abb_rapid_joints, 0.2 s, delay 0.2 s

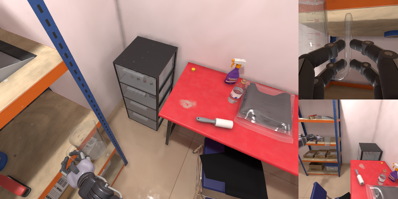R joints -39 7 22 -13 -28 -78, 631 435 316, 75 47 -46, -55 83 -5, 5, tips 18 -11 146, 18 10 146, -18 10 145, -18 -10 147. Torso joints 848. Camera 351 170 976, 57 -14 -81, -29 -96 -4
MoveAbsJ [-38.9,6.6,21.6,-13.2,-28.0,-78.5], vmax, fine, tool0;
g_MoveTo 5.0;
Set_thumb [18.3,-10.9,146.1];
Set_index [18.4,10.1,146.3];
Set_middle [-18.4,9.6,145.3];
Set_ring [-18.4,-10.3,146.9];
Set_torso [848.1];

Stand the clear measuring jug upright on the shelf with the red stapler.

MoveAbsJ [-39.5,13.3,28.2,-17.0,-26.4,-75.1], vmax, fine, tool0;
g_MoveTo 0.0;
Set_thumb [18.0,-2.9,142.7];
Set_index [19.4,-2.7,141.2];
Set_middle [-17.4,-6.2,138.1];
Set_ring [-17.4,7.1,138.7];
